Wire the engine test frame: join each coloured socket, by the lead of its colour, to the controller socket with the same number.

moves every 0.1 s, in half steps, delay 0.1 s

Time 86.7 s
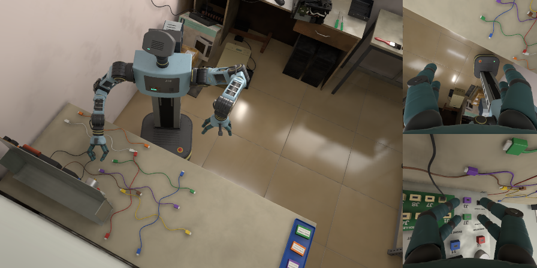C562 R391903408503557418600501504034t519475631i519525631m481525631r481475631e378894526 L548816416500600500400500502112t519566631i519434631m481434631r481566631e573790481

R646504433507444501500e491498390
R646504429507446501500e504498381
R646504429505444502500e519498375
R644504425505444502500e534494368
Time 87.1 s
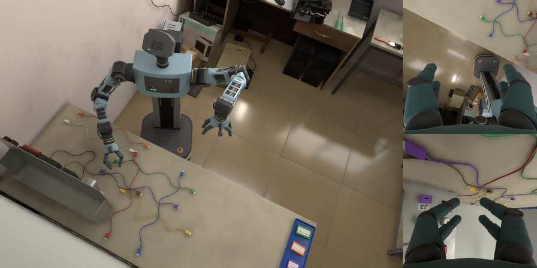C562 R416904397527561425594500534034t519475631i519525631m481525631r481475631e377894510 L548816415500600500400500502112t519566631i519434631m481434631r481566631e574790481

R637504418505442502500e545486364
R613502399506442503500e553472355
R585502385505444504500e561454353
R550498394504454502500
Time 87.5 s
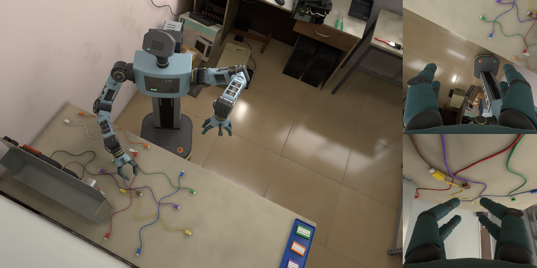C562 R438906383548564440578500563034t519475631i519525631m481525631r481475631e384892488 L548816415500600500400500502112t519566631i519434631m481434631r481566631e574790481

R525496415501466502500
R508494449500480500500
hold
hold
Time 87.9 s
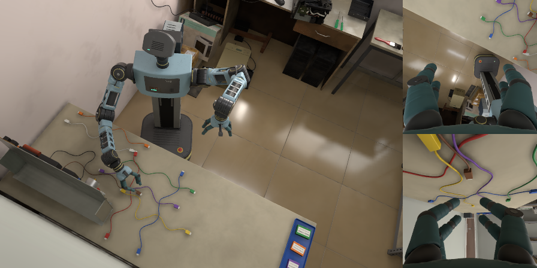C562 R443906369558566452564500576034t519475631i519525631m481525631r481475631e392884470 L548816415500600500400500502112t519566631i519434631m481434631r481566631e574790481

hold
hold
R512516493498496497500
R527534482494488494500
R543556471492480491500
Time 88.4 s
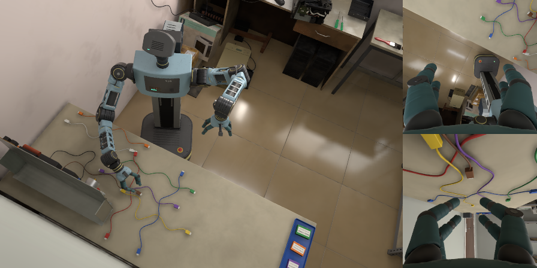C562 R444906369558565452564500577034t519475631i519525631m481525631r481475631e393883469 L548816415500600500400500502112t519566631i519434631m481434631r481566631e574790481

R550568463491476489500
R548572466492478491500
R536568478493484492500
R515554494
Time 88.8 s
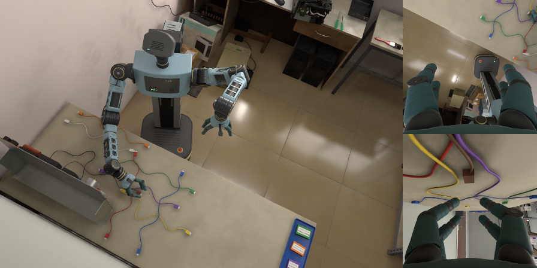C562 R452917363568559457553499585034t519475631i519525631m481525631r481475631e403881463 L548816415500600500400500502112t519566631i519434631m481434631r481566631e574790481

R496538505
R478520515498500501500
R468508520
R464504525
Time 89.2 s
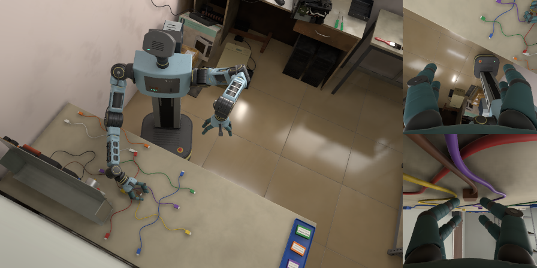C562 R453924362571557459550500587034t518475631i519525631m481525631r481475631e407879461 L548816415500600500400500502112t519566631i519434631m481434631r481566631e574790481

R464502522t501500501
R475502517
R485502511
hold
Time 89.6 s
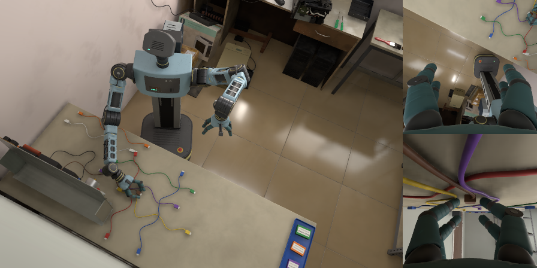C562 R448924365571557458550501587034t518475631i519525631m481525631r481475631e403883464 L548816415500600500400500502112t519566631i519434631m481434631r481566631e574790481

Rt501506500i500495500m500495500r500505500
hold
Rt501507499m500495500r500505500
R498504504t501507499i500495500m500495500r500505500
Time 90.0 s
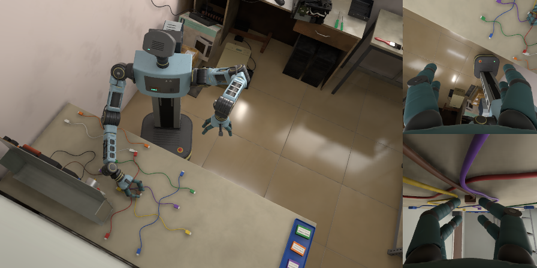C562 R447924366571557458550501587028t518477632i519522631m481522631r481478631e402883465 L548816415500600500400500502112t519566631i519434631m481434631r481566631e574790481

Rt501502499i500495500m500495500r500505500
Ri500495500m500495500r500505500
Ri500495500m500495500r500505500
Ri500495500m500495500r500505500
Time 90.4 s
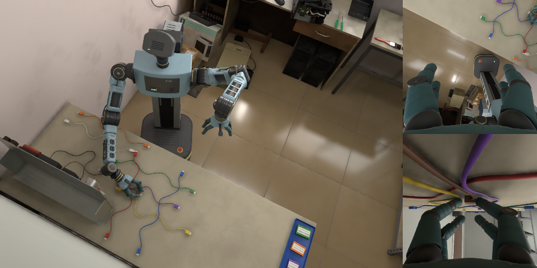C562 R447924366571557458550501587021t518479631i519517631m481516631r481484631e402883465 L548816415500600500400500502112t519566631i519434631m481434631r481566631e574790481

Rt501501500i500495500m500495500r500505500
Ri500495500m500495500r500505500
Ri500495500m500495500r500505500
Ri500501500m500495500r500505500
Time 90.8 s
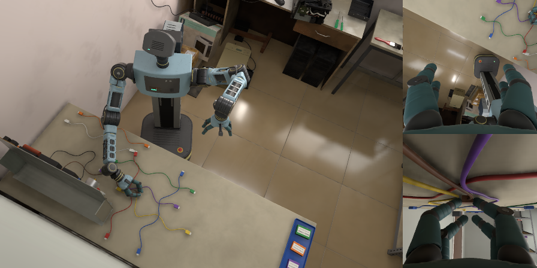C562 R447924366571557458550501587017t518479631i519512631m481510631r481490631e402883465 L548816415500600500400500502112t519566631i519434631m481434631r481566631e574790481

Ri500501500m500495500r500505500
Rm500495500r500505500
Rm500494500r500506500
Ri500498499m500495499r500505499
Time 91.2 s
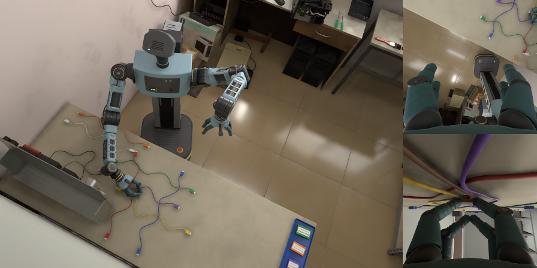C562 R447924366571557458550501587017t518479631i519512632m481507632r481493632e402883465 L548816415500600500400500502112t519566631i519434631m481434631r481566631e574790481

Rt500517494i500475488m500475485r500525485
Rt501532484i500458468m500458463r500542463
Rt501541472i500452449m500452442r500548442
Rt501540473i500454450m500453444r500548444
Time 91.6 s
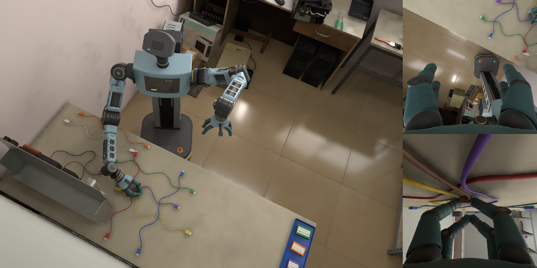C562 R447924366571557458550501586012t518480631i519508630m481505632r481495632e402883465 L548816415500600500400500502112t519566631i519434631m481434631r481566631e574790481

Rm500453444r500547444
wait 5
R500500504
hold
hold
hold
R498498504
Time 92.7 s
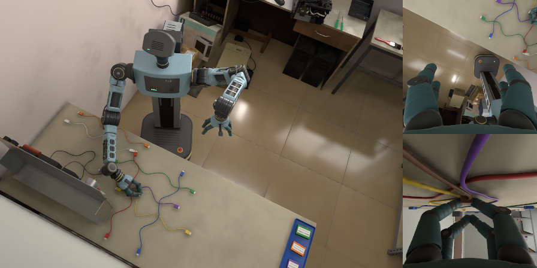C562 R447924366571557458550501586010t519481630i519508630m481504631r481496631e402883465 L548816415500600500400500502112t519566631i519434631m481434631r481566631e574790481

R496490505
R495480507
R492464509
R489452509
R489448509
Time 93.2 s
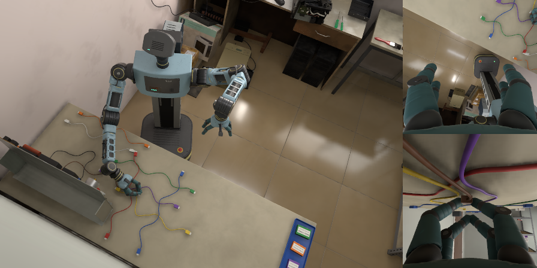C562 R446922366570558459550500586010t519481630i519508630m481504631r481496631e400883465 L548816415500600500400500502112t519566631i519434631m481434631r481566631e574790481

R491456508
R494472506
R496486505
hold
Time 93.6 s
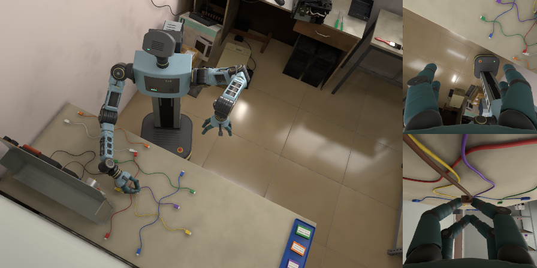C562 R445914367570558459550500586010t519481630i519508630m481504631r481496631e397883466 L548816415500600500400500502112t519566631i519434631m481434631r481566631e574790481

hold
hold
R495490524499506498500
R486478549499514498500
R468464585499524498500
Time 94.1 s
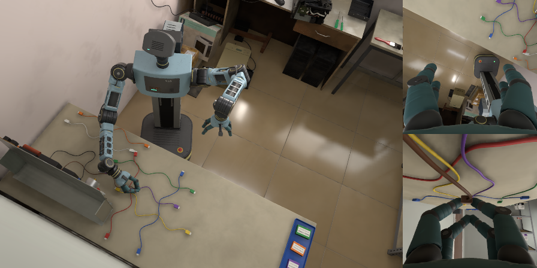C562 R444913368570558458551500586010t519481630i519508630m481504631r481496631e397884467 L548816415500600500400500502112t519566631i519434631m481434631r481566631e574790481

R448452612498534497500
R423452624498540497500
R400454619498542497500
R377462604496542498500e425496639
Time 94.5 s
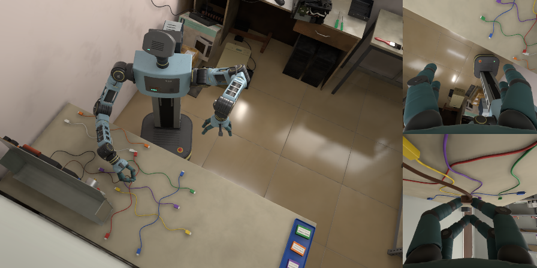C562 R436907383562556446566500575010t519481630i519508630m481504631r481496631e383891486 L548816415500600500400500502112t519566631i519434631m481434631r481566631e574790481

R365470590496542498500e440486633
R358474583496542498500e456482629
R354476578497542499500e470478622
R353476577497542499500e488480617
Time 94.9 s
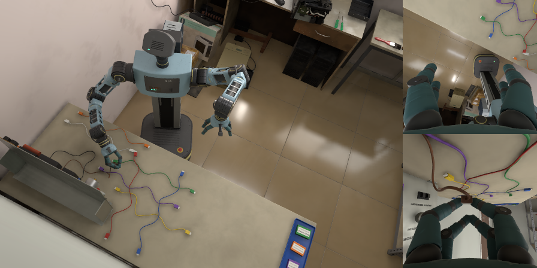C562 R414901399547554431582500557010t519481630i519508630m481504631r481496631e372890510 L548816415500600500400500502112t519566631i519434631m481434631r481566631e574790481

R353476577497542499500e505486610
R353478577497542499500e519492602
R351478578497544499500
R351478578497544499500
